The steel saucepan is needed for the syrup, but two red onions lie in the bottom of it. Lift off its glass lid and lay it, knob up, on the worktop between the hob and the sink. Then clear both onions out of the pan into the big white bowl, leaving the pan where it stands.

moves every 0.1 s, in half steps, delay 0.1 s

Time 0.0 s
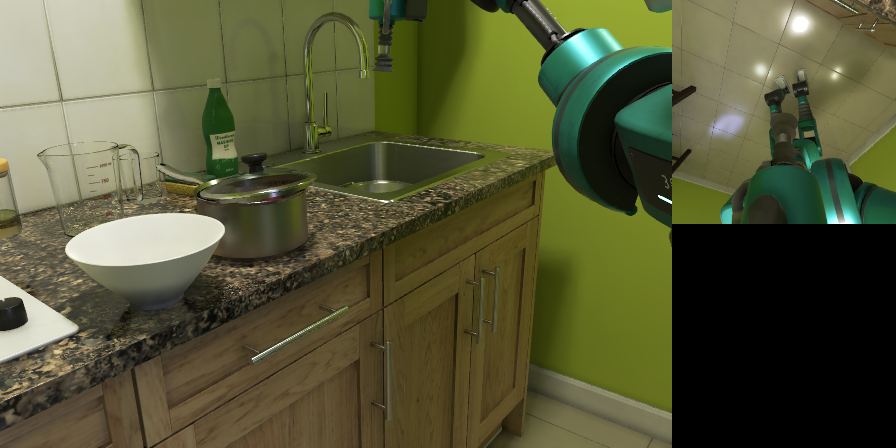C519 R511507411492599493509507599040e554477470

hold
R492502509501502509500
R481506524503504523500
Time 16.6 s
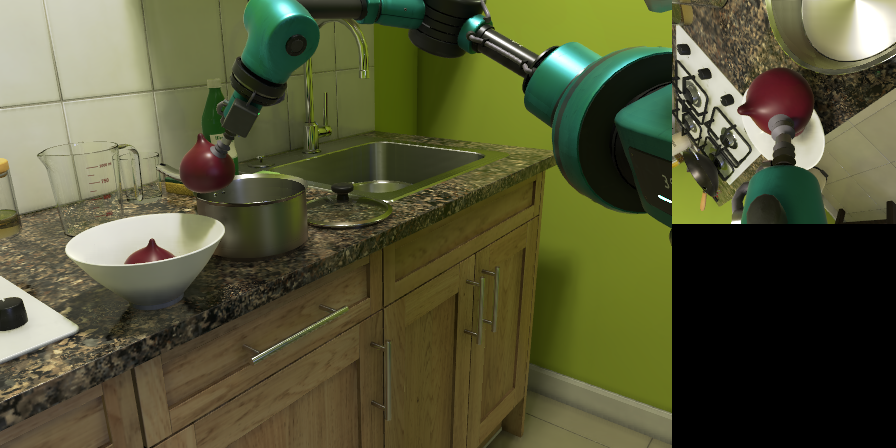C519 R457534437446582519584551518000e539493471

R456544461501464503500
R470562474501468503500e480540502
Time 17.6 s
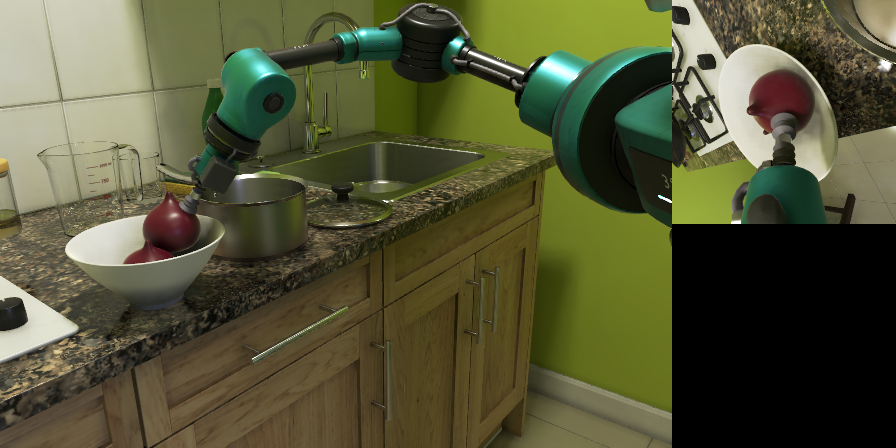C519 R448549429441581504576552539040e531501468

hold
R519464497
R537428496
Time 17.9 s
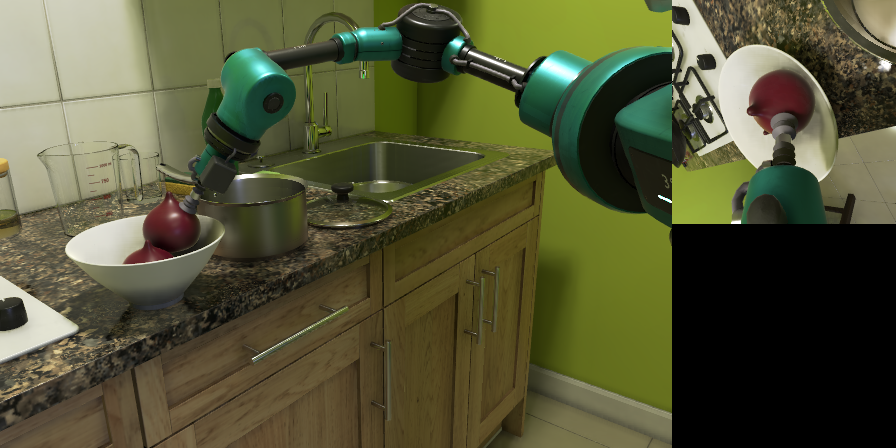C519 R448549429441581505576552539040e531501468

R547410496
R547408496e533470514
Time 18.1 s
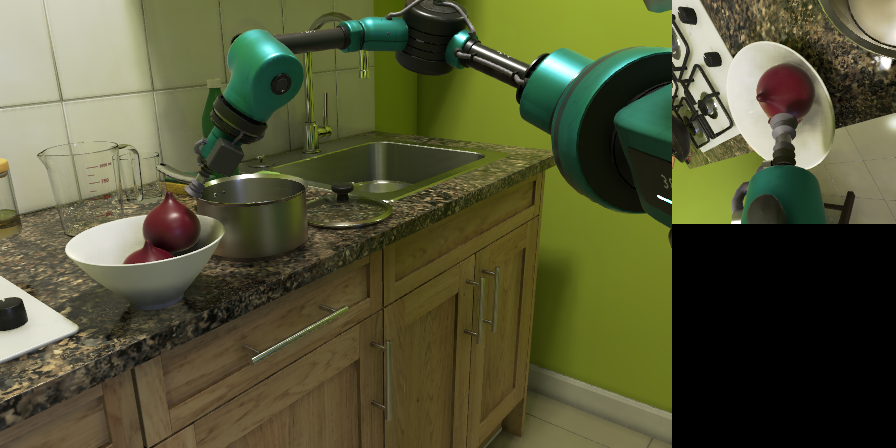C519 R452541429441581504575553539040e534498470

R545410496e530472511
R540418498e526472505
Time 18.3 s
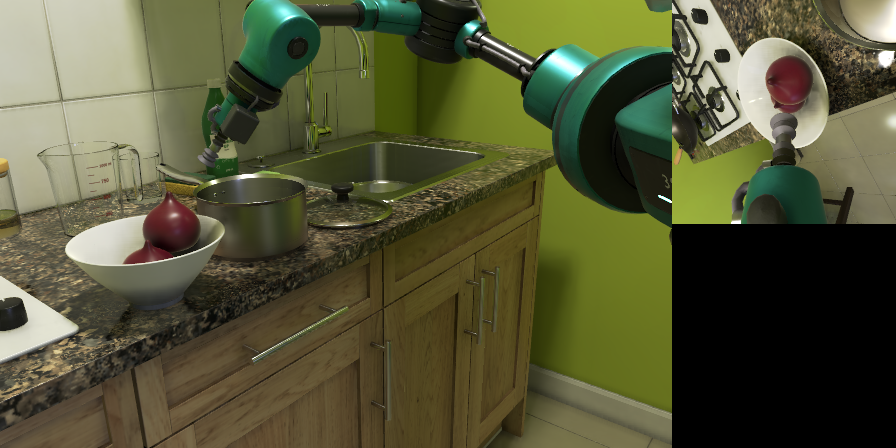C519 R458531428441581504575553539040e538494471

R523450497e514484502
R507486499
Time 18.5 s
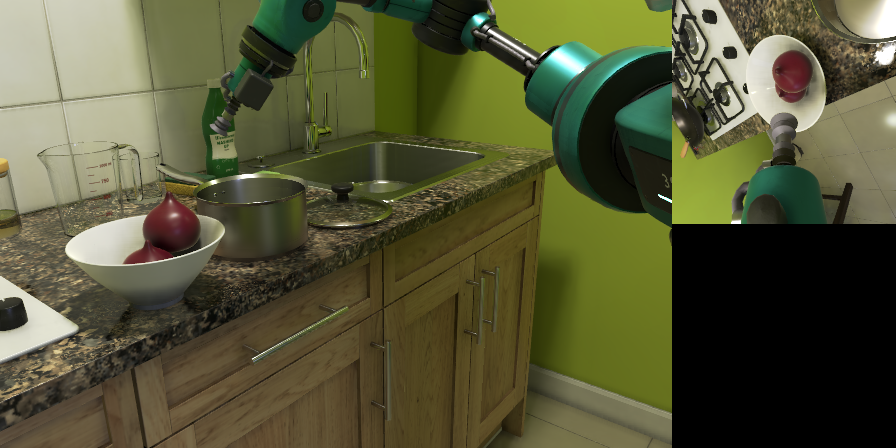C519 R463521428441581505575553539040e542491472

hold
hold
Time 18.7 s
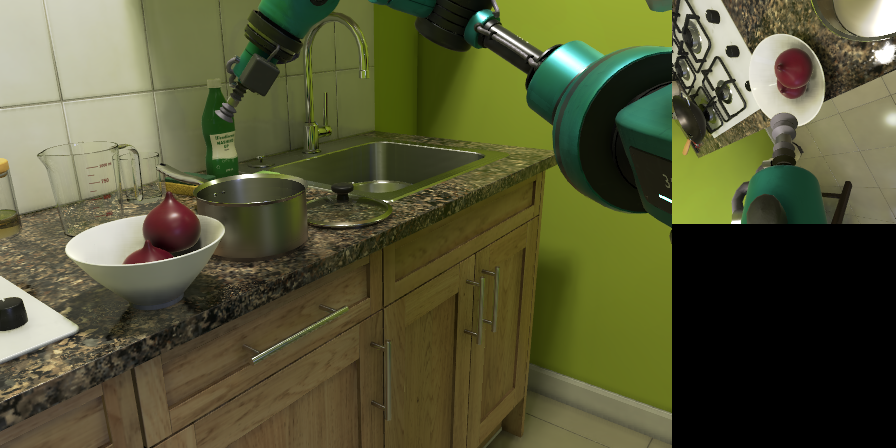C519 R463520428441581505576552539040e542491472

hold
hold
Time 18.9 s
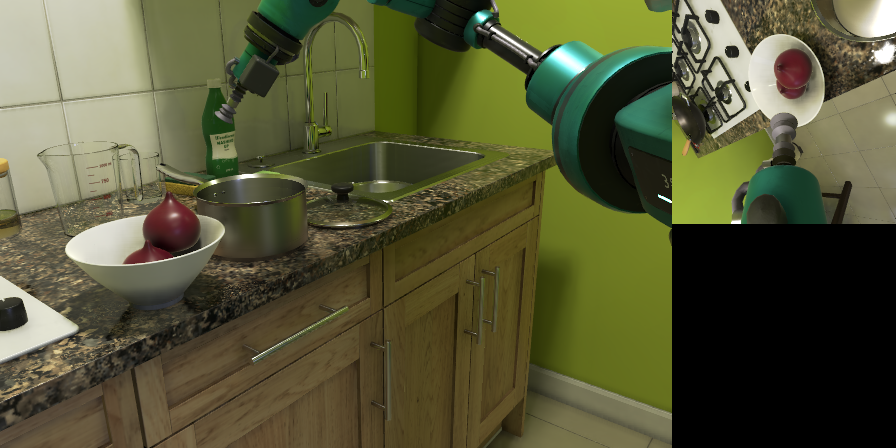C519 R463520428442581505576552539040e542491472

hold
hold
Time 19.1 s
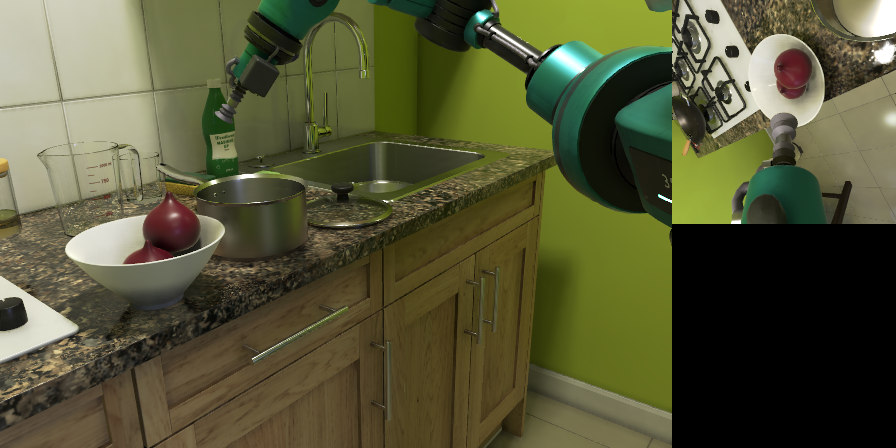C519 R463520428442581505576552539040e542491472

hold
hold
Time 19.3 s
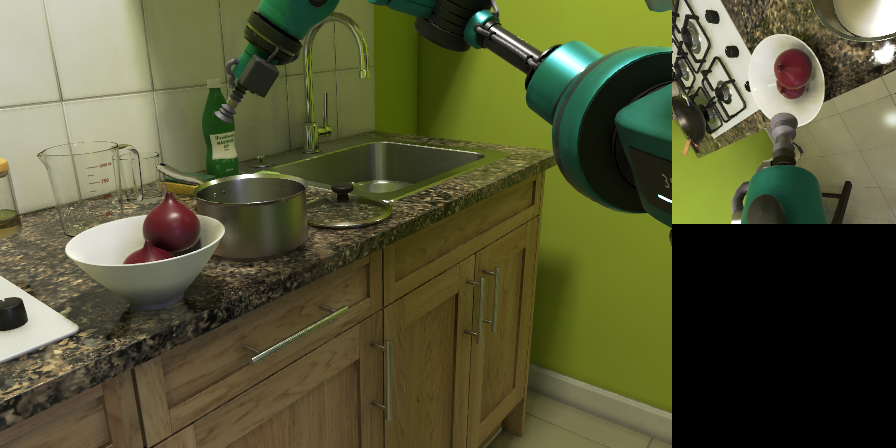C519 R463520428442581505576552539040e542491472

hold
hold
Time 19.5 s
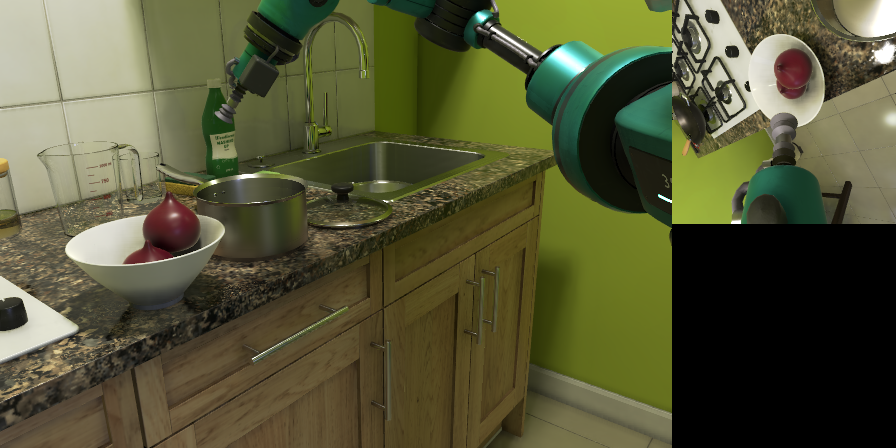C519 R463520428442581505576552539040e542491472

done
